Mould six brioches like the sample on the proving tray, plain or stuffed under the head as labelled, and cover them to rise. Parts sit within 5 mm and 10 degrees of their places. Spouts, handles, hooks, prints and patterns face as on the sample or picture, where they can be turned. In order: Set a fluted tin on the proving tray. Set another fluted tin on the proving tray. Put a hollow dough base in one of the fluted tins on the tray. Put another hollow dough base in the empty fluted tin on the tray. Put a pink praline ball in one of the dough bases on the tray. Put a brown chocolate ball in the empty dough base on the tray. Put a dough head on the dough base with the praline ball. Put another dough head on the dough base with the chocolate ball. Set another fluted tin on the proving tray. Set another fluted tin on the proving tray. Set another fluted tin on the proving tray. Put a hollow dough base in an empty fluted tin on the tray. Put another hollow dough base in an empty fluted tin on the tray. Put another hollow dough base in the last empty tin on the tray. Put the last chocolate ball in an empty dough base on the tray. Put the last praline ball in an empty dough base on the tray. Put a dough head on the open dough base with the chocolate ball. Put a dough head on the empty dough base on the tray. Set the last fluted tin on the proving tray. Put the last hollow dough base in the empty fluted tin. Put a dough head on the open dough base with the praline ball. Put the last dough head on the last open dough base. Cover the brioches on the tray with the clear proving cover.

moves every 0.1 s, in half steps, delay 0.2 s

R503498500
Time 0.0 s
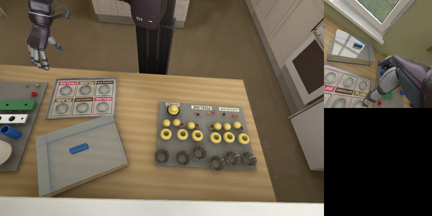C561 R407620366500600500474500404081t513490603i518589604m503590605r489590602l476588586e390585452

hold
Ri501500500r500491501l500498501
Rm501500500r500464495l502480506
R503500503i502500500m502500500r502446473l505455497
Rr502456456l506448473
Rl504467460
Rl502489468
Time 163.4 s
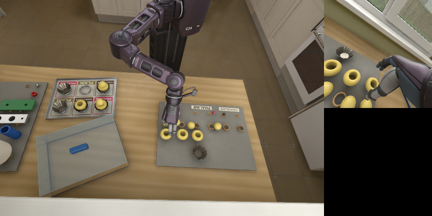C561 R529666319512599494482496402068t513499605i520580606m506579605r491534555l482533550e473619382

R517542497
R501526501
R500510503499500499500
hold
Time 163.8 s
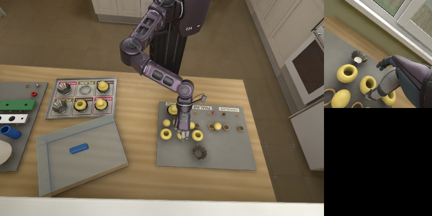C561 R537674317512599493487495401068t513499605i520580606m506579605r491534555l482533550e478621380

hold
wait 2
R499498504
hold
hold
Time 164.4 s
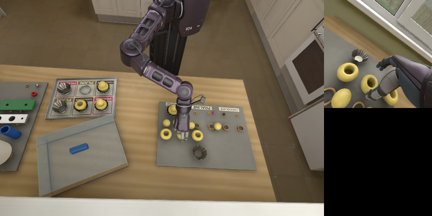C561 R537675317513599493487495401068t513499605i520580606m506579605r491534555l482533550e477622380

hold
R500518503
R500536503
R500544503
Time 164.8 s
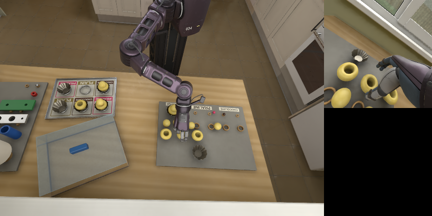C561 R537675317513599493487495401068t513499605i520580606m506579605r491534555l482533550e477622380

R501536501
R501522501
hold
hold
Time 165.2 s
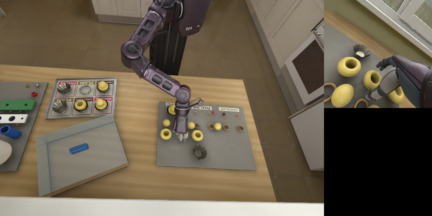C561 R537683317513599493487495401068t513499605i520580606m506579605r491534555l482533550e478626380

hold
Rt500510500i499489500m500488500
hold
Rt500509500i500490500m500488500
Rt500507500i500497500
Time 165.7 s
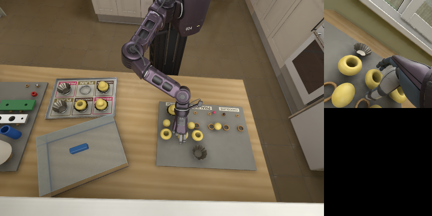C561 R537684317513599493487495401058t513503605i520574606m506574606r491534555l482533550e478626380

Rt500497500i500496500m500500499
Rt500501499i500500499m500498499
Rt500506500i500498500m500496499r500500498l501500498
Rt500508500
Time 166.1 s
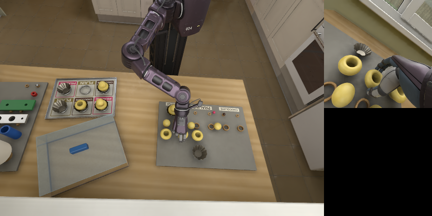C561 R537684317513599493487495401050t513505605i520568606m506568605r491534555l482533550e478626380

R501496501t500508500i500496500m500495500r500500498
R501488501r500500498l501500498
R501474501r500500498
R501454504m499495499r500500498l500500498
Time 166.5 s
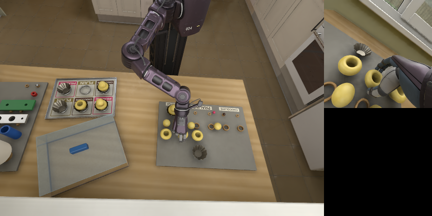C561 R537683317513599493487495401047t513508605i520567606m506567606r491534553l482533548e478625380

R496430504500502500500r500500498l500500498
R487406507500508500500
R463404511500514500500t500508500i500497500m500494499r500501498l500501499
R432424519500520500500
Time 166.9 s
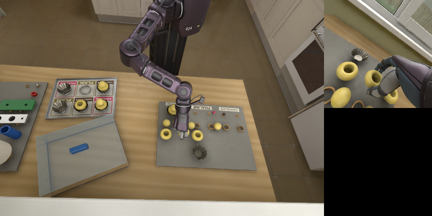C561 R536674317513599493486495401046t513508605i520567605m505566605r492534551l482533545e477623380

R402456526500524500500
R388478528500524500500
R386494530501524501500t500507499i499497499r500501499l500501499
R386498530501524501500
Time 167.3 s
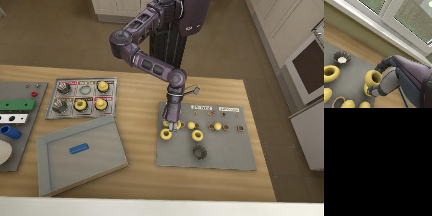C561 R519661321512599490470494405044t513509605i520566606m505566605r492535549l482534545e464617388

R386500530500526500500
R386498530500526500500
R386498530500524500500
R388498528501524501500
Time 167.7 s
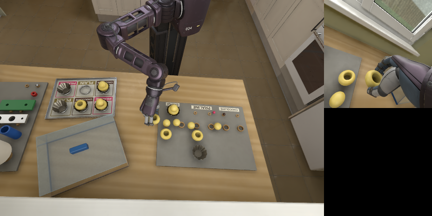C561 R496661327510599489454495411043t513509605i519565605m505565605r492536549l482535544e452617400

R387500527501524501500
R387500527500526500500
R385500528500526500500
R388498528500524500500t499508499i500496500m500494498e472502558
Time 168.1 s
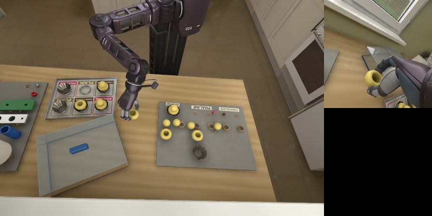C561 R473661332509599488440495420043t513510604i519565605m505565605r492536549l482535544e444616412

R388498528500524503500
R388498528500524503500
R388498528500526500500
R388498528500526500500
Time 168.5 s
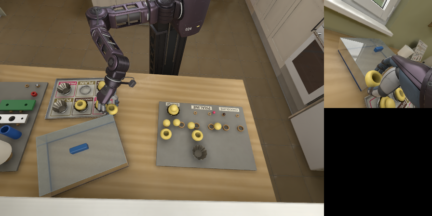C561 R450661337506599486428495431042t512510604i520564605m505564605r492536549l482535544e439616423

R385498528500526500500
R387498527500524503500t500507500i500498500m500495500
R387498527500524500500
R388498528500524500500t500506500m500496499l500500501
